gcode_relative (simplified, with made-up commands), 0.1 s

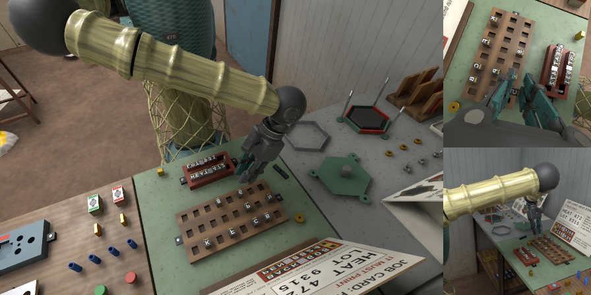R 719 131 964, 8 -42 -91, -98 -17 -1, 19. Base. Camera 1083 16 1529, -64 9 -76, 22 97 -6

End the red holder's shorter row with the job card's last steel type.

G91 G1 X-17.2 Y-8.3 Z8.2 A0.0 B0.0 C0.0 S8.3
